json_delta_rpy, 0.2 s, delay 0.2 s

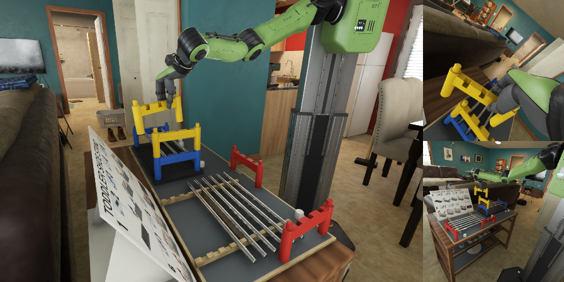R 338 -721 300, -14 -5 -99, -64 -76 13, 12, tips 15 38 125, 22 65 127, 2 65 130, -10 40 66. Base. Camera 1081 -553 441, -94 -2 -34, -3 100 3

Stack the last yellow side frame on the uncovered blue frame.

{"arm": {"position": {"x": -10.0, "y": -13.4, "z": -32.5}, "rotation": {"roll": -1.3, "pitch": -1.5, "yaw": 3.4}, "grip": 0.00}}
